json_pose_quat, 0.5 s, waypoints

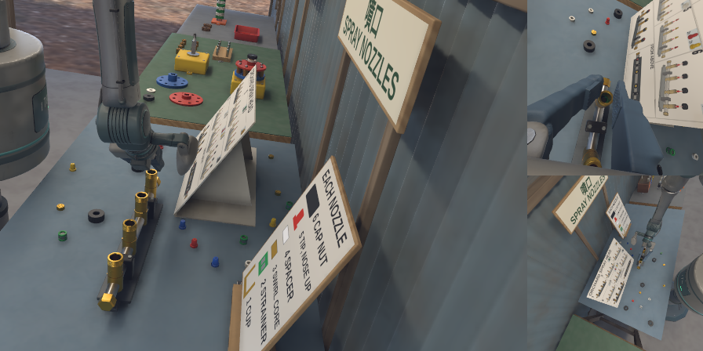R 420 -173 936, 28 66 -69, 95 -29 11, 20. Base. Camera 349 -1113 1460, 29 83 -48, 96 -24 16
{"arm": {"position": [0.420, -0.173, 0.936], "rotation": [0.192, -0.728, -0.562, -0.343], "gripper": 0.020}, "base": [0.000, 0.000, 0.000]}

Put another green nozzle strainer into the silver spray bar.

{"arm": {"position": [0.450, -0.197, 1.004], "rotation": [0.173, -0.757, -0.522, -0.352]}}
